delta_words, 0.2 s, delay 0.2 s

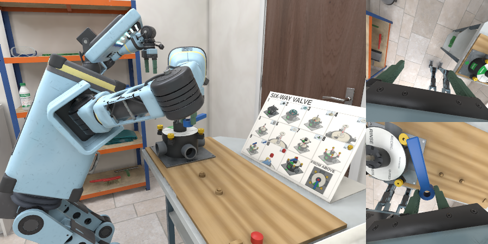R 11 236 838, 0 100 1, 79 0 -61, 35. L -187 96 1413, 0 100 0, 48 0 -88, 110. Base. Camera 442, -1 28 96, 100 3 0

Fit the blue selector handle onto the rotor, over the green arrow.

R left 10 up 15 away 45 ccw 17 close 35 L right 0 B500500500
